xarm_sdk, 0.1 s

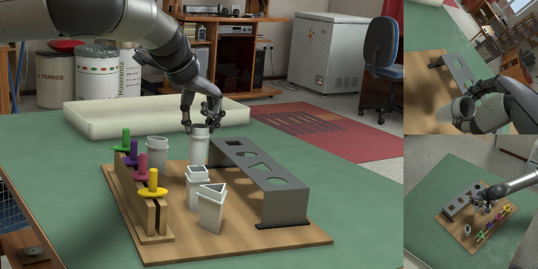R 543 -44 146, 0 0 -100, 97 25 0, 31, tips 13 17 104, 20 60 105, 5 61 105, -8 34 50. Base. Camera 223 -959 432, 32 90 -30, 95 -32 6
arm.set_servo_cartesian([543.2, -44.4, 145.5, -179.9, 0.0, 104.4])
arm.set_gripper_position(328)
arm.move_thumb(12.9, 17.1, 104.3)
arm.move_index(19.8, 60.5, 105.2)
arm.move_middle(5.0, 61.2, 105.3)
arm.move_ring(-7.9, 34.0, 50.2)
base.move(0.0, 0.0, 0.0)

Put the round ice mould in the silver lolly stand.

arm.set_servo_cartesian([581.1, -87.3, 170.8, -179.9, 0.0, 104.5])
arm.set_gripper_position(170)
arm.move_thumb(13.7, 25.7, 102.8)
arm.move_index(19.1, 55.9, 105.1)
arm.move_middle(5.0, 56.7, 104.2)
arm.move_ring(-8.0, 34.0, 48.2)
base.move(0.1, 0.1, 0.0)
